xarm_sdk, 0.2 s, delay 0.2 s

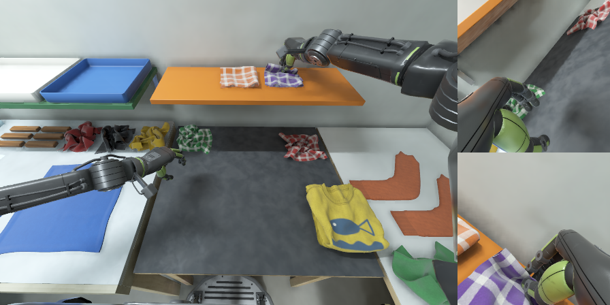R 777 -186 331, 49 9 -87, 86 14 50, 0, tips 16 30 124, 22 44 124, 3 43 124, -10 43 56, -22 42 51. L 457 192 111, 26 -16 -95, -81 50 -31, 46, tips 15 -17 124, 24 -77 125, 6 -77 125, -10 -40 66, -22 -39 60. Base. Camera 102 2 610, 66 1 -75, 2 -100 0
right.set_servo_cartesian([777.1, -186.4, 331.1, 150.1, -0.3, 99.4])
right.set_gripper_position(0)
right.move_thumb(15.5, 29.6, 123.8)
right.move_index(22.4, 44.4, 123.6)
right.move_middle(3.4, 43.1, 123.7)
right.move_ring(-10.0, 43.3, 55.8)
right.move_little(-21.8, 41.7, 51.0)
left.set_servo_cartesian([456.9, 191.8, 110.5, -162.2, 0.1, -121.4])
left.set_gripper_position(405)
left.move_thumb(15.2, -16.5, 124.2)
left.move_index(23.6, -77.1, 125.2)
left.move_middle(6.3, -77.5, 125.4)
left.move_ring(-9.8, -40.0, 65.9)
left.move_little(-21.5, -39.1, 59.9)
base.move(0.0, 0.0, 0.0)

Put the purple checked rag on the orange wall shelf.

right.set_servo_cartesian([779.4, -186.1, 335.0, 148.8, -0.1, 99.4])
right.move_thumb(15.6, 35.6, 122.8)
right.move_index(24.0, 54.9, 125.1)
right.move_middle(5.2, 53.8, 124.3)
right.move_ring(-10.0, 42.3, 59.4)
right.move_little(-21.3, 40.2, 54.0)
left.set_servo_cartesian([456.8, 192.1, 110.5, -162.2, 0.1, -121.4])
left.set_gripper_position(404)
left.move_thumb(15.4, -16.2, 124.2)
left.move_index(23.6, -77.6, 124.9)
left.move_middle(6.3, -76.9, 124.7)
left.move_ring(-9.8, -40.0, 66.0)
left.move_little(-21.4, -39.1, 60.0)
base.move(0.0, 0.1, 0.0)
